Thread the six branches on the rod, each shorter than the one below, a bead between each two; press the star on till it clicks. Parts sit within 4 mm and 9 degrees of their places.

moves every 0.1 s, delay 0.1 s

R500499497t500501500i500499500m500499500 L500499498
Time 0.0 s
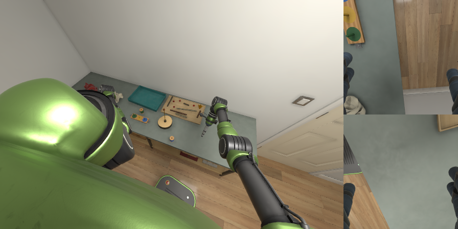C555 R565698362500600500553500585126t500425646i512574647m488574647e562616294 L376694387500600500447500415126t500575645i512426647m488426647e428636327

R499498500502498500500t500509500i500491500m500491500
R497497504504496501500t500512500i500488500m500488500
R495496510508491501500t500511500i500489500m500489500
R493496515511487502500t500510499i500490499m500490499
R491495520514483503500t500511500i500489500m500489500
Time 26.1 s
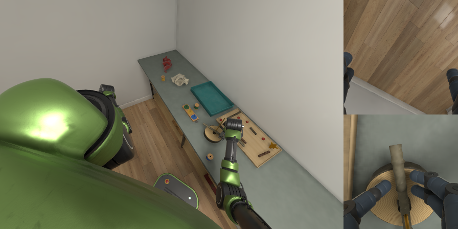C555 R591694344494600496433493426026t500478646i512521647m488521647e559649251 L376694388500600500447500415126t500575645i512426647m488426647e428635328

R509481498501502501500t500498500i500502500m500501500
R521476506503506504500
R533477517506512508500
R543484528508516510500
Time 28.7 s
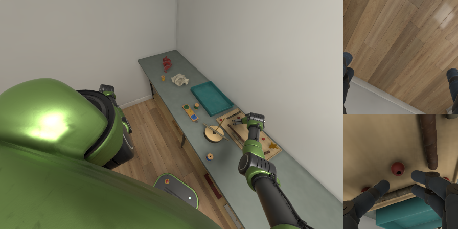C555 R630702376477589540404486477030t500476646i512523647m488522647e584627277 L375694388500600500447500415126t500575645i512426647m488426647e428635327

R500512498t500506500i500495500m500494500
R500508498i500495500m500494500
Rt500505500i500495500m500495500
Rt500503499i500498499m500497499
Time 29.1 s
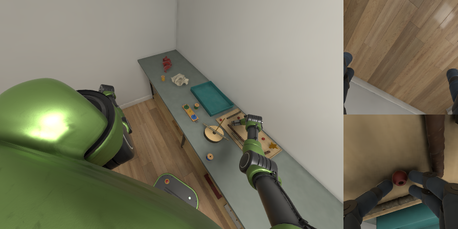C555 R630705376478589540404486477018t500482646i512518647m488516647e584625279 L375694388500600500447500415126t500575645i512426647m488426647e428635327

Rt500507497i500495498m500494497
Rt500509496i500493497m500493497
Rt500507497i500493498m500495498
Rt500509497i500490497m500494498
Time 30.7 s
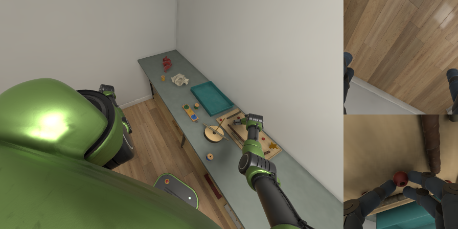C555 R629699376478589540404486477012t500485645i512517647m488510645e582630275 L375694388500600500447500415126t500575645i512426647m488426647e427635327

R472440486500498501500t500502500
R467439483t500504498m500499500
R465438482500498501500
R464439482499498501500
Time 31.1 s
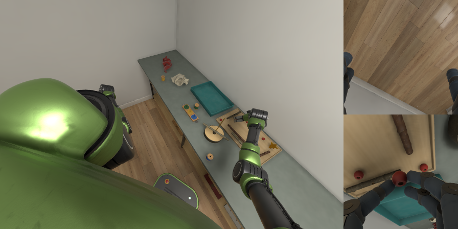C555 R621682372477589540404486476013t500484646i512517647m488511646e576637269 L375694388500600500447500415126t500575645i512426647m488426647e428635328

R464438482499498501500t500502499m500501500
R464439482499498502500m500500501
R464439482t500503499i500495498
R462441481499498502500t500504499i500494498m500499500
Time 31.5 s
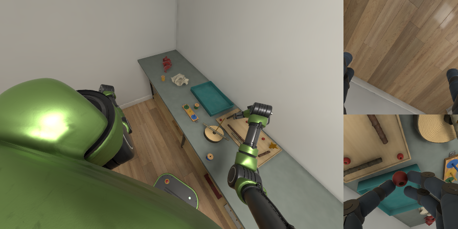C555 R610663367476589539404485474013t500484645i512517647m488511646e572639267 L376694388500600500447500415126t500575645i512426647m488426647e428635328

R458443479499497501500
R453451477i500496499
R448461475500497501500t500503500
R448474475t500502500m500501500
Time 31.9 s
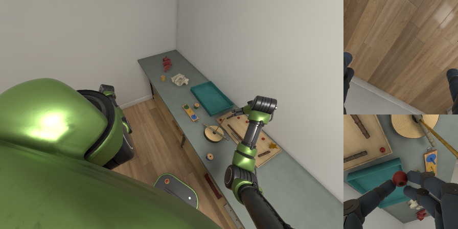C555 R595645360474589538405484472012t500484645i512517647m488510646e568641266 L376694388500600500447500415126t500575645i512426647m488426647e428635328

R452485476499498501500i500496499
R463493481t500501499i500497499m500502500
R475498487499499501500
R486499492
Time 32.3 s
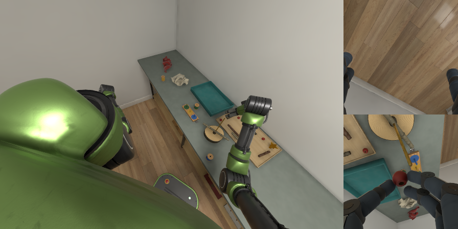C555 R582642354473589537406484471013t500484645i512517647m488512646e563643264 L376694388500600500447500415126t500575645i512426647m488426647e428635328

hold
Rt500503499i500496499m500499500
hold
hold
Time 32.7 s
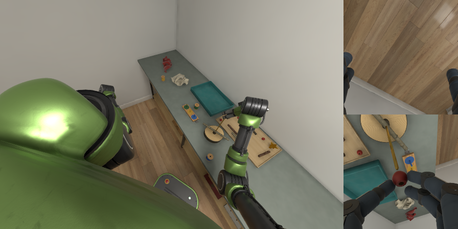C555 R580642353473589536406483471013t500484645i512517647m488512646e562644263 L376694388500600500447500415126t500575645i512426647m488426647e428635328

R500503500501500501500
R500506501
R501508501
R501509501
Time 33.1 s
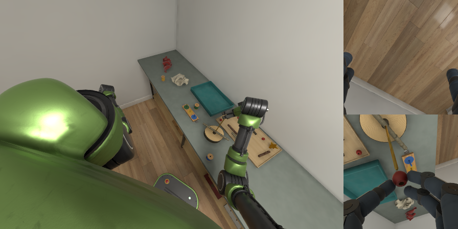C555 R580643354472589537406483470013t500484645i512517647m488511646e562644262 L376694388500600500447500415126t500575645i512426647m488426647e428635328

R501509500
R500511499
R500517498
R500524498
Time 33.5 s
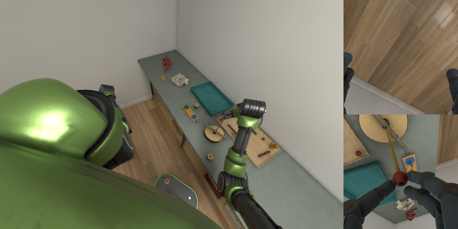C555 R580646354472589537406482470013t500484645i512517647m488511646e562645261 L376694388500600500447500415126t500575645i512426647m488426647e428635328

R500535499
R500544499
R500552498
R500555498
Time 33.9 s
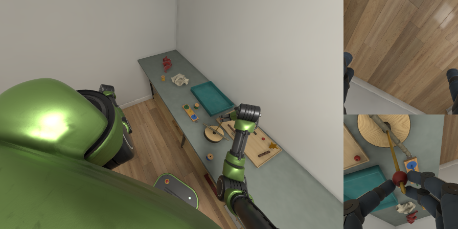C555 R580659354472589537406482470013t500484645i512517647m488511646e560648255 L376694388500600500447500415126t500575645i512426647m488426647e428635328

R500556498
R500556498
R500555498
R500552498
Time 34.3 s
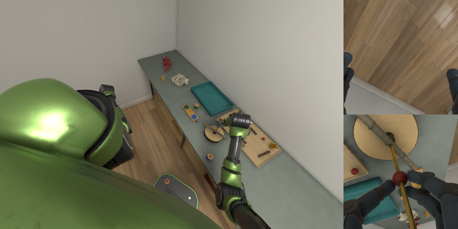C555 R580676354472589537406482470013t500484645i512517647m488511646e558650249 L376694388500600500447500415126t500575645i512426647m488426647e428635328

R500544499
R501534499t500502500
R501522499t500501500i500499500
R501513498t500499500i500501500m500501500
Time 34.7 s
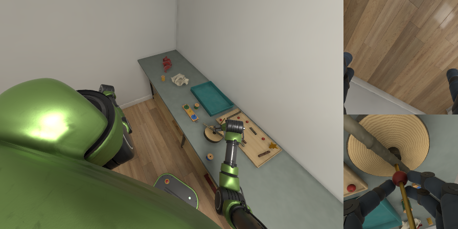C555 R580687354472588537406482470013t500484645i512517647m488511646e558651246 L376694388500600500447500415126t500575645i512426647m488426647e428635328

Rt500498500i500502500m500503500
Rt500496500i500504500m500504500
Rt500495500i500505500m500505500
Rt500495500m500509501
